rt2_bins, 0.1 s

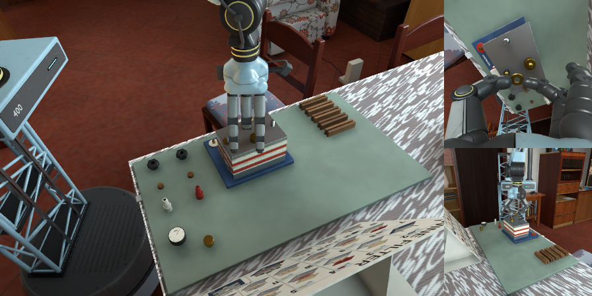R 719 -12 181, -1 -3 -100, -4 -100 3, 19, tips 0 -24 158, 30 101 173, 0 19 160, -30 101 173. Base. Camera 719 -607 709, -9 68 -73, 100 3 -9

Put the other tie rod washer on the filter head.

0 140 132 127 128 128 137 248 128 128 128 128 128 128 128 128 128 128 128 128 128 128 128
